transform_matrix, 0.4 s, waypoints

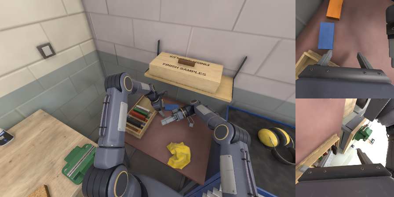R 476 166 132, -67 66 -34, -62 -25 74, 78. L 618 223 66, 20 -46 -87, -91 -42 1, 80. Base. Camera 46 41 776, 62 34 -71, 48 -88 0
right matrix: -0.403 -0.620 -0.673 0.476 -0.714 -0.248 0.655 0.166 -0.573 0.744 -0.342 0.132; gripper: 0.078
left matrix: 0.367 -0.908 0.202 0.618 -0.786 -0.419 -0.455 0.223 0.498 0.008 -0.867 0.066; gripper: 0.080
base: 0.000 0.000 0.000

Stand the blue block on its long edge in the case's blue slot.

right matrix: -0.402 -0.620 -0.674 0.476 -0.713 -0.250 0.656 0.166 -0.575 0.743 -0.342 0.132
left matrix: 0.383 -0.897 0.223 0.706 -0.776 -0.443 -0.450 0.220 0.502 0.000 -0.865 0.038
